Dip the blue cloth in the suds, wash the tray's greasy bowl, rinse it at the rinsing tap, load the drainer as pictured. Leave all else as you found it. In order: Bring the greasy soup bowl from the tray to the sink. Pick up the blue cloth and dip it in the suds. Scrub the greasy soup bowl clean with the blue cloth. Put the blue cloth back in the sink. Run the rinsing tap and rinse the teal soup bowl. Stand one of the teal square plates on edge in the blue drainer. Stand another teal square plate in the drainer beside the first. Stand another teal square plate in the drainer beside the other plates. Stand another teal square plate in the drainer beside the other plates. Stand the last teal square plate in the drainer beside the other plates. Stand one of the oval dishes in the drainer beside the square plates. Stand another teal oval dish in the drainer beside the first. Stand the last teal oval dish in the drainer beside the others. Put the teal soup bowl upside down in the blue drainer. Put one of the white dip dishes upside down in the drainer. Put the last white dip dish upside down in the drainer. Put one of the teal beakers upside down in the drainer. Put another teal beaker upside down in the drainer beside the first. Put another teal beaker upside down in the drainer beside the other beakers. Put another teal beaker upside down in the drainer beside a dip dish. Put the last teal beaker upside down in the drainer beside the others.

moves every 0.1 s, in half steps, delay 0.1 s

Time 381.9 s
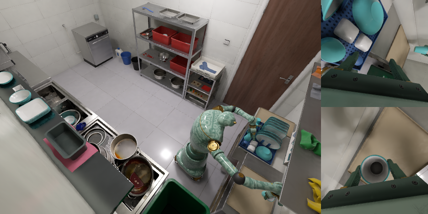C550 R739876322517598497403517485072e659823339 L760886457507570429476433430088e729874557

R522490627542512497500 L487474448462490527500
R522490625542512497500 L489472448460488526500
R522488625542512497500e506510501 L490472451460488526500
R520488625542512495500e506514499 L490472451460490526500
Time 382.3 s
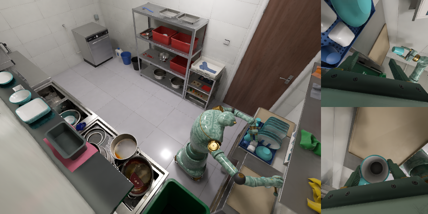C550 R744874348520595523402521499072e661825339 L758880446502548412497413452088e726882553

R522486625542512495500e508518500 L490472451462490527500
R520486625542512497500e512522501 L490470453462490527500
R522484625542512497500e512526501 L490470453460490526500
R523484623542512495500e512528501 L492472453460488526500
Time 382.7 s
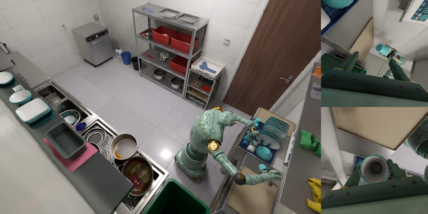C550 R749871374526584547403522514072e663829339 L756874435501522402518404479088e722892545

R521484619540512494500e514528503 L493472456462488525500
R518484608538510496500e517524506 L492474459466490523500
R513486585529508498500e513522505 L494480470474492517500
R510492557521506498500 L496488481483494513500
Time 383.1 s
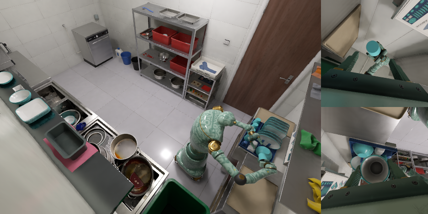C550 R753868396532570564405519526072e666834340 L755869426507498400535406504088e715901536

R506496528 L498492491490498506500
R500498510
hold
hold
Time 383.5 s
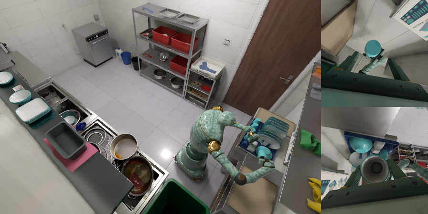C550 R753868400533566567406519528072e667835340 L754868425508494400538408508088e714902534

hold
L499502485500500500490
L500502469
L503504449
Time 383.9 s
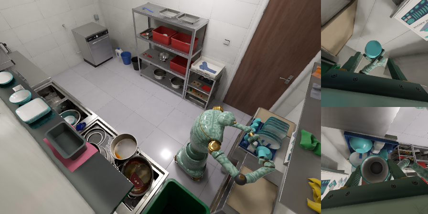C550 R753868400533566567406519528072e667835340 L755868422508494400538408508078e714902532

L505504438
L504504442e504498442
L502502451
L501500467
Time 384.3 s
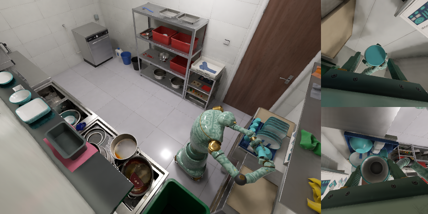C550 R753868400533566567406518528072e667835340 L756869410507494400538408508078e715901520

L500498482
hold
hold
hold
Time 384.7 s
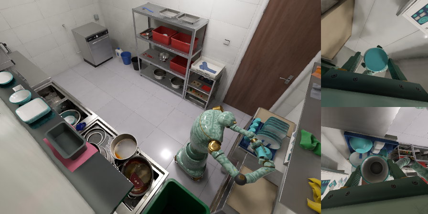C550 R753868400533566567406519528072e667835340 L756869407508494400538408508078e716901518

L500500500500500500460
L500500500500500500460
L498498500500500500460
L498498502500500500490
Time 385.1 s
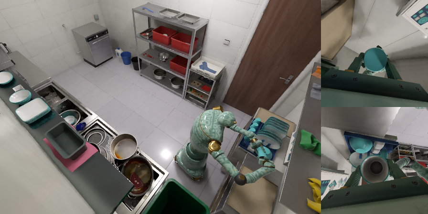C550 R753868399533566567406518528072e667835340 L756869407508494400538408508059e716901518

L498498502500500498490
L498500500500500498490
L498500500
hold
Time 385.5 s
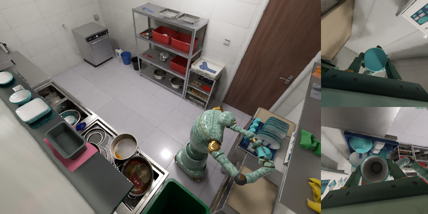C550 R753868399533566567406519528072e667835340 L756869407508494400537408508059e716901518

hold
hold
hold
R500498502502502500522
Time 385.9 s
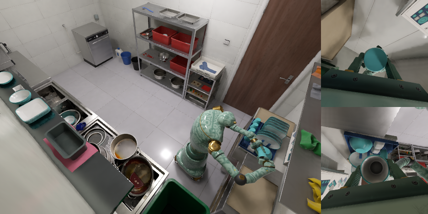C550 R753868400533566567406519528072e667835340 L756869407508494400537408508059e716901518

hold
L498498500500500500500
R498500500500500500500
R497498497 L501498506
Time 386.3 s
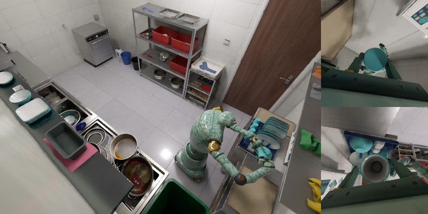C550 R753868400533566567406519528094e666835340 L756869407508495400537408508059e716901518

R495496493 L503500515
R493494486 L501504523507500497500
R491490478 L498506530514502493500
R488488471 L489506530523504487500
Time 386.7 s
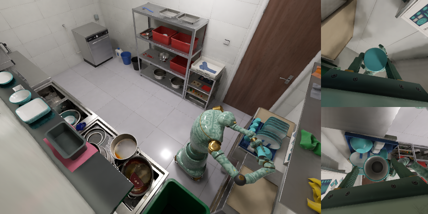C550 R752867397533566567406519528094e665835339 L756870412508499400535407503059e717900523

R484488468 L480506528532506482500
R482488470 L474506527539504482500
R477490475 L474506527541504480500
R472494480 L474506527543506481500e541452519
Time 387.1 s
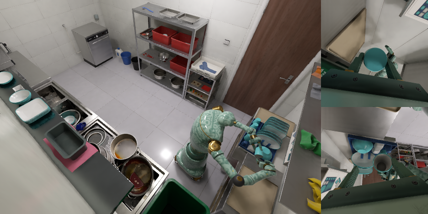C550 R749864390534566567406519529094e660835337 L752872418506525403522405477059e725892530

R467498483 L473506529543506481500
R464498486 L474504527543506481500
R462498488 L475504529543506479500
R462498488 L475504529543506479500
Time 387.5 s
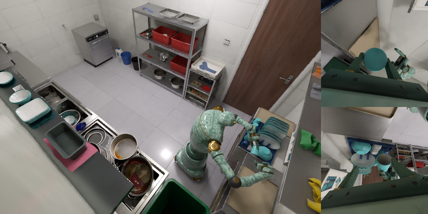C550 R741864387534566567406519529094e652835334 L746874424509553416507415448059e733880533

R462498486 L475504531541504480500
R464498486 L475504531541504480500
R464498486 L477502532543506481500
R462498488 L477502532543506481500
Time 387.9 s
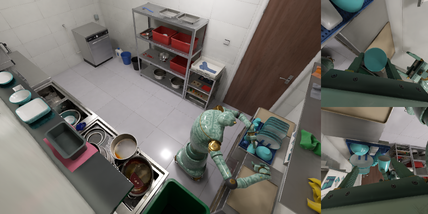C550 R734864384534566567406519529094e645836332 L742875431516574435493435424059e740866531

R462500488 L475502531543506481500
R462500486 L475500531543504481500
R464498486 L476498534543504481500
R464498486 L476498534545506481500e508420461
